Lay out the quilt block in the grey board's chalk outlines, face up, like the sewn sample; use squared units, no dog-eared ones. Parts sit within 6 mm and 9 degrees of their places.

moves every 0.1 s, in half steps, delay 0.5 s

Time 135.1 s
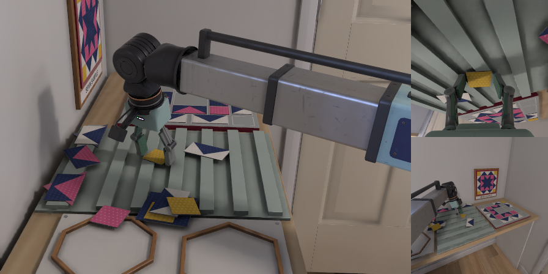C526 R480619471511597524413498548058e496565446

R510478522500498500500
R522468550500494500500
R531466575500490500500
R546470602500488500500
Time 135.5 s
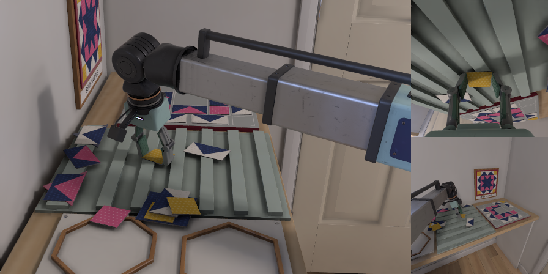C526 R480619471510597524412498548050e496565446

R552476619500486500500
R557480631501484498500
R558484637501482498500
R560486638501482498500
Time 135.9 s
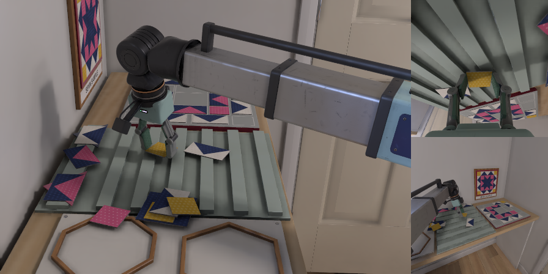C526 R483615477510597524411498546050e499562451

R562488639502484501500
R562492639502484501500
R562494639502484501500
R562496639501482498500
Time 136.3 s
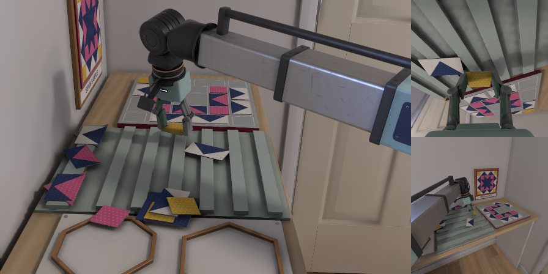C526 R491612497508597524408498539050e506559468

R560498638501482498500
R560500638501482498500
R560502638500484500500
R562502639502484501500
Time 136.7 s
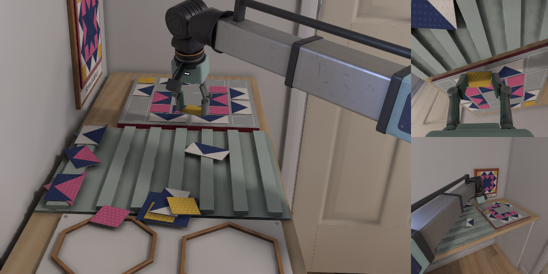C526 R501610519505597525405498530050e515557488

R562504639502484501500
R562506639502482501500
R560508638500482500500
R560512638500484500500
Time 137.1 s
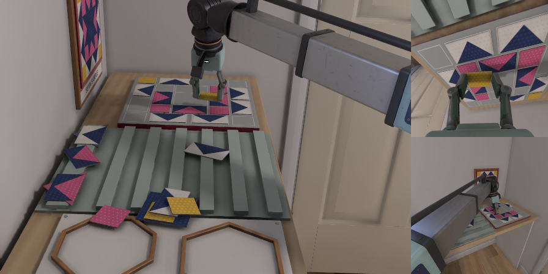C526 R509610539504597526402498521050e522557503

R559516635500484500500
R554520620503486499500
R543522598503488499500
R529520567
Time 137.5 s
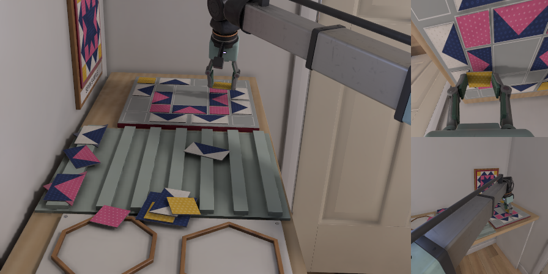C526 R519611564501596526401498511050e533558528

R518518540500496500500
R509512521500498500500
R503508506500498500500
hold
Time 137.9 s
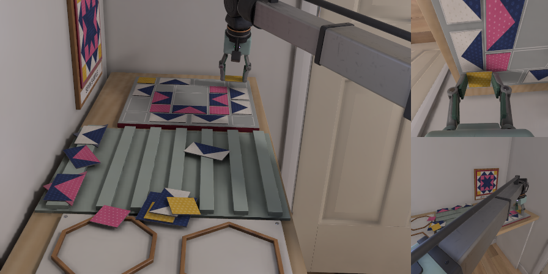C526 R528614584498596526400498502050e541560547

hold
R500500500
hold
hold
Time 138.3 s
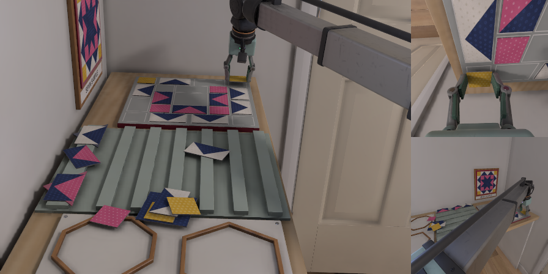C526 R530616589498596527400498500050e543562552

R500508500498498499500
R499514497498496499500
R499518497
R501514498497498501510
R501508498497498501507
hold
R500502500500500500500
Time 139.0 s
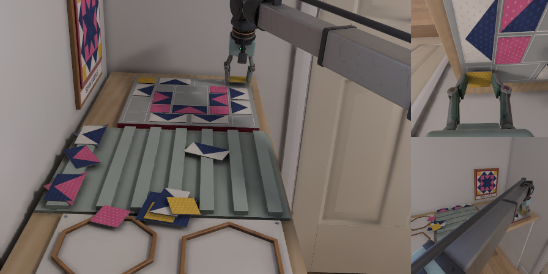C526 R530616589498596527400498500050e543563552

hold
hold
hold
R497490489498502499500
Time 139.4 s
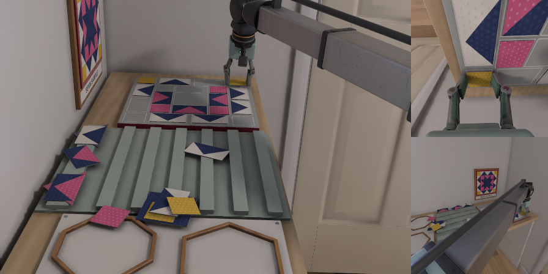C526 R530619589498597525400498498056e543565553

R494478474497506501500
R489470446494512499500
R485468418491518500500
R477472390488526500500
R475476371486530501500
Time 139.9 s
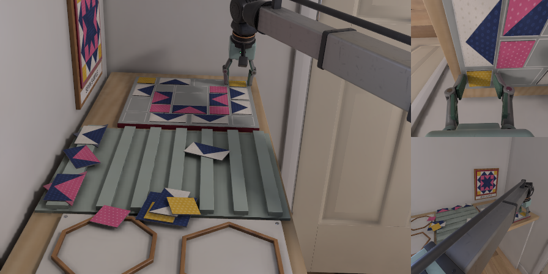C526 R530619589498597525400498498057e543565552

R473480358485534503500
R471482352485534503500
R471486352485534503500
R471488352484534505500
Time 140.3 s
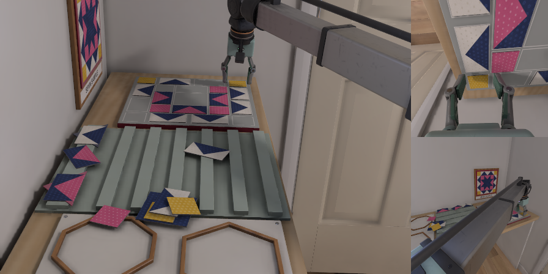C526 R528614578500598521400498507057e540560544

R470490354484534505500
R470492354484534505500
R471494352484534507500
R469494351484534507500
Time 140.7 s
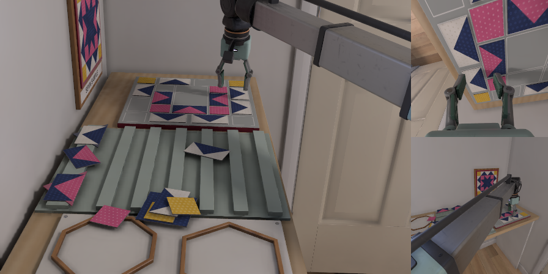C526 R524611555502599513403498526057e536557526

R469494351486534508500
R469496351486534508500
R468498353485534510500
R470498354485534510500
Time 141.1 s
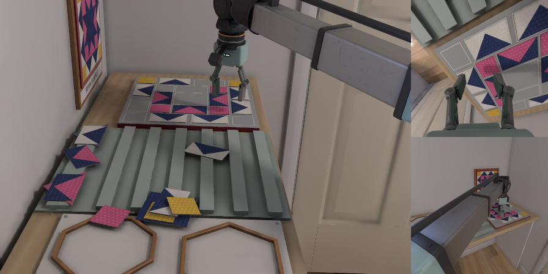C526 R519610531501600505410499544057e534555509

R470498354487534511500
R471498352487534511500
R469500351489534512500
R469502351489534512500
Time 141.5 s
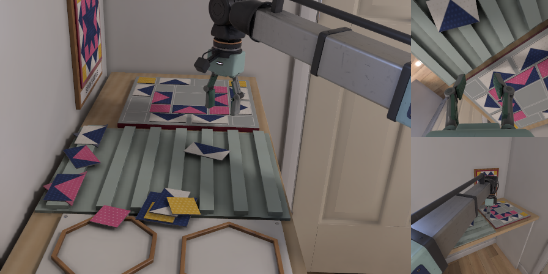C526 R515609507496600497420499560057e533555490

R468502353489534512500
R470504354488534514500
R470504354489534515500
R468506353491534516500
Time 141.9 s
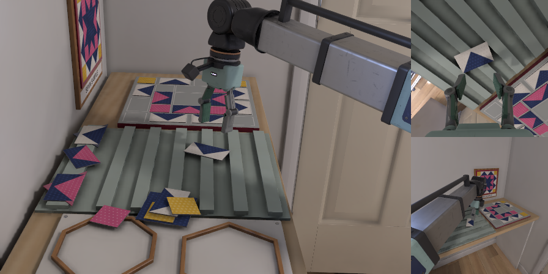C526 R510609484490599492433499574057e534555471

R468508353492534514500
R469512356492534514500
R473514374493530512500
R479514396496526511500
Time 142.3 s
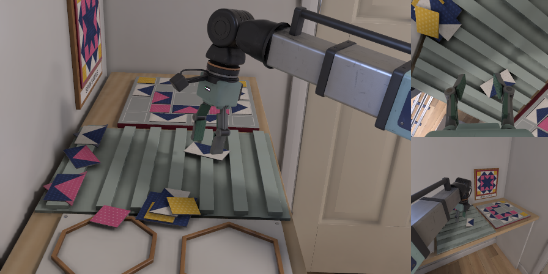C526 R506609460481597489448500586057e536557451

R486514428497518510500
R492512454
R497510477
R498506492499502502500
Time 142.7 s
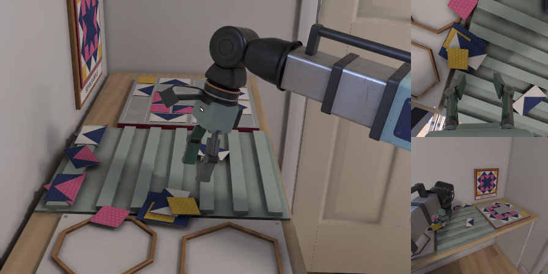C526 R501611437472595490465500594057e538559430

R499504497
hold
hold
hold
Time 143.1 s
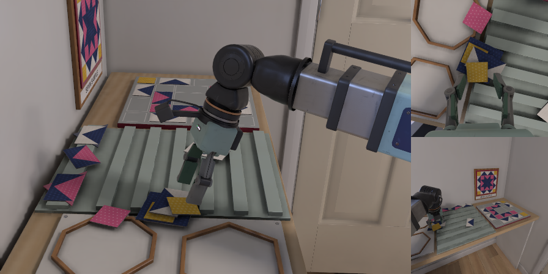C526 R499613427467594491473500596057e540562421

hold
R492502498500500509500
R485504494499500518500
R482508492497500526500
R482510492499500527500
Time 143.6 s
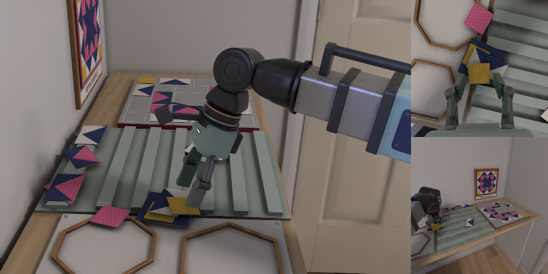C526 R499613427467594491474500596057e540562421

R485512494499500522500
R489514496
R494514499
R497512501
R500508500
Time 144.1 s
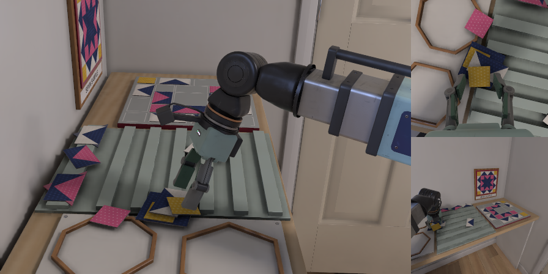C526 R497614426460591490474499596057e542564420

R500506500
hold
hold
hold
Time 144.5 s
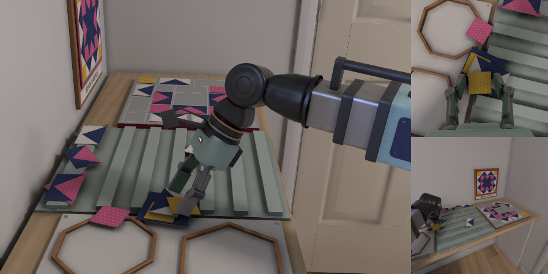C526 R495616426451587490474497596057e545568420

R500502500500500500489
hold
hold
hold
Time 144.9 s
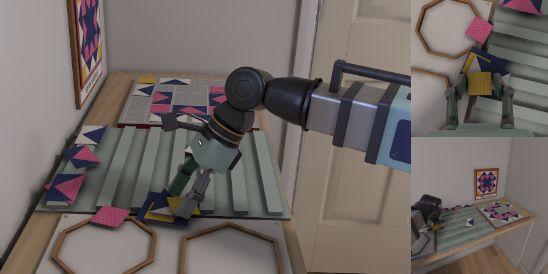C526 R495617426451587490474497596057e545569420

hold
hold
R497486510
R492476523500502500500
R483466550499504497500
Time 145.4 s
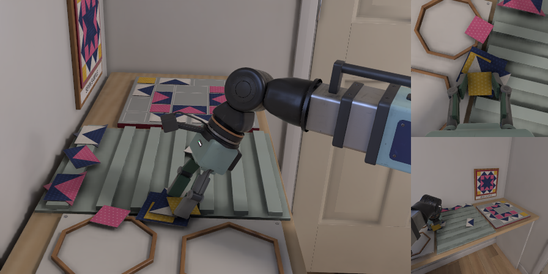C526 R495618426451587490474497596050e545569420

R474466577500506496500
R464470608501508494500
R457476628501510494500
R453482639499512493500
R451486643499512493500
R450492644500512491500
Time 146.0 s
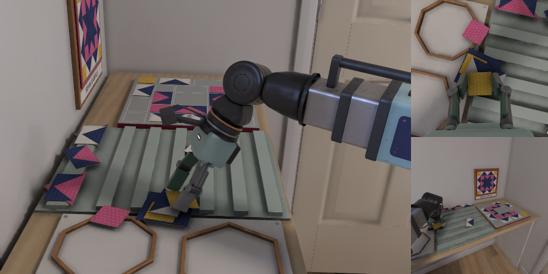C526 R494614430452587490475497597050e542565425

R451496647500512491500
R451498647502510492500
R452500645499510493500
R452502645499510493500
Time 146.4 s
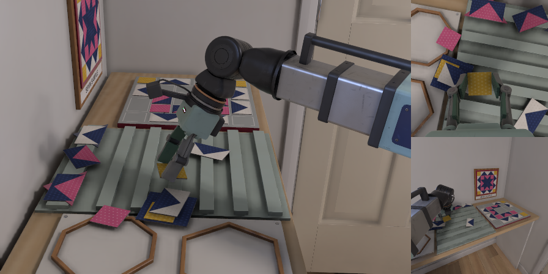C526 R488610447454588492479498598050e535562438

R452506645499512493500
R452508645500512491500
R452512645500512491500
R450514644500512491500
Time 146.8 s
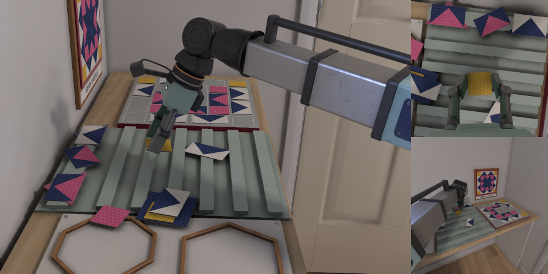C526 R479609470458591495485499599050e523560458

R452520641501512494500
R457524625501510494500
R465526602500508496500
R477524570
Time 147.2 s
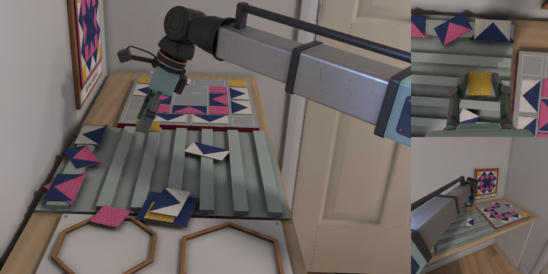C526 R471610493461592497491500600050e512559479

R487520543
R494514519500502500500
hold
hold
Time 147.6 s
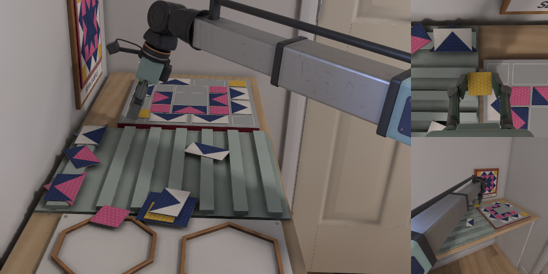C526 R463613518466594499498500600050e499562503

hold
hold
hold
hold
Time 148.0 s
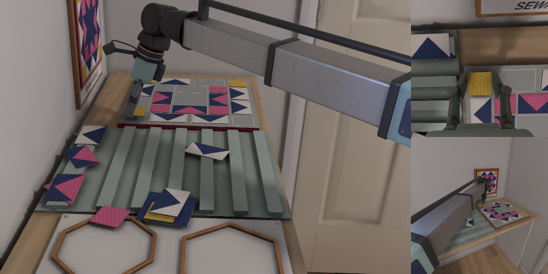C526 R460616525467594500500500600050e497564508

R500508500
R501512498
R501516498
R501512498502500501510
R500508500502500501507
R500504500
hold
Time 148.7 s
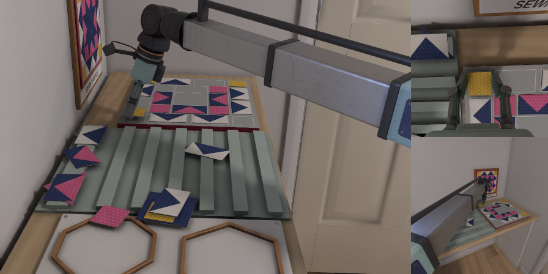C526 R460617525467594500500500600050e497565508

hold
hold
R502488492499498497500
R506476481499492497500
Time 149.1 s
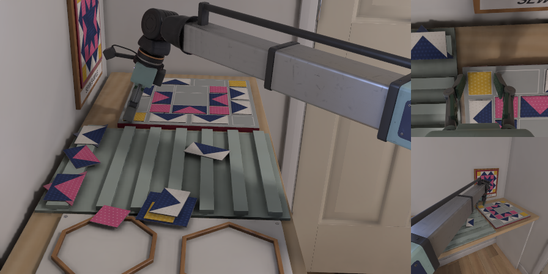C526 R460619525466594500500500600057e497566507

R512468459499484493500
R520466436501474489500
R525470415502466485500
R531474400503460483500
R535480393503458483500
R534484391504456481500
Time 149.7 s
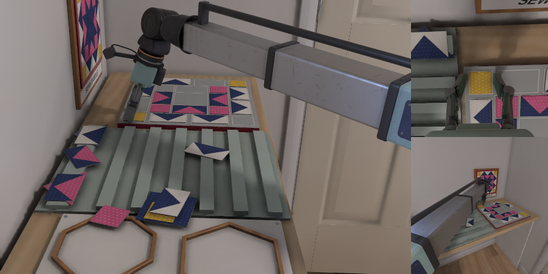C526 R461617523467594500498500600057e497564506

R535486389505456482500
R534488391505454482500
R534492391507454483500
R534494391508456482500
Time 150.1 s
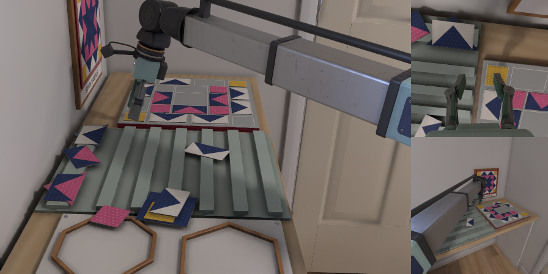C526 R465612510475597495480499598057e498559494

R534496391510456483500
R534498391510456483500
R534498391511456485500
R534500391512456486500
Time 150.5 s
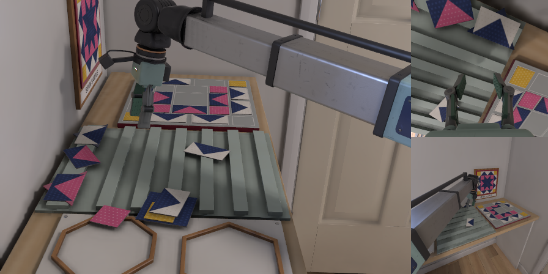C526 R471610493486599494456499590057e499556479

R534500391514456487500
R535502393514454487500
R533504393513454489500
R533508393513456489500
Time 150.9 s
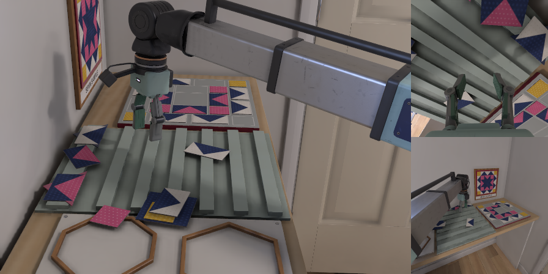C526 R477609475496600497435500576057e500555461

R534510391515456490500
R533512394516456493500
R528514406515460495500
R524518422512468495500
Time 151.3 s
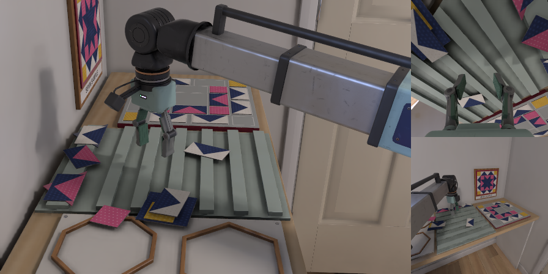C526 R482610458503600505418499558057e503556441

R517518445509478496500
R511516465505486498500
R505512482
hold
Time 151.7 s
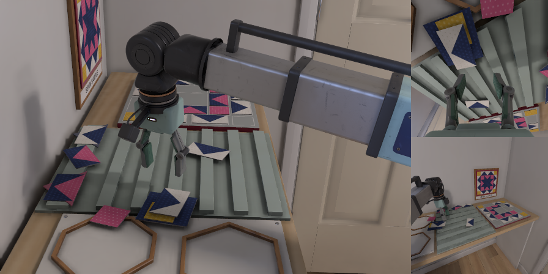C526 R488611441505599515407500536057e509558421

hold
R500502500
hold
hold
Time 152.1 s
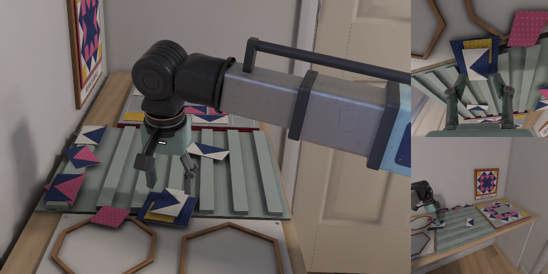C526 R491613432505598520403500524057e511560413

hold
R500508500498500499500
R499514502
R499520502
R499520502498500499500
R502516501
